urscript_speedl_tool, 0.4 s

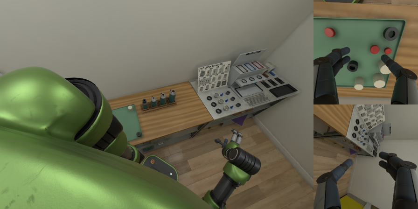R 437 625 170, 52 45 72, 26 -89 37, 62, tips 0 -40 146, 12 39 147, -12 39 147. L -463 883 255, 1 100 0, -97 1 -25, 73, tips 0 46 145, 12 -44 146, -12 -44 146. Base. Head 31 58. Camera 1008, 0 84 54, 100 0 0

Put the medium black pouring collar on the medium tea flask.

speedl(in_tool([0.000, 0.000, 0.000, 0.00, 0.00, 0.00]), a=5) # right
rq_move(129) # right
set_thumb([0.000, 0.000, 0.000]) # right
set_index([0.000, 0.000, 0.000]) # right
set_middle([0.000, 0.000, 0.000]) # right
speedl(in_tool([0.077, 0.164, 0.066, 0.00, -0.02, -0.70]), a=5) # left
rq_move(107) # left
set_thumb([0.000, 0.000, 0.000]) # left
set_index([0.000, 0.000, 0.000]) # left
set_middle([0.000, 0.000, 0.000]) # left
set_base([0.000, 0.000, 0.000])
set_head([0.00, 0.00])
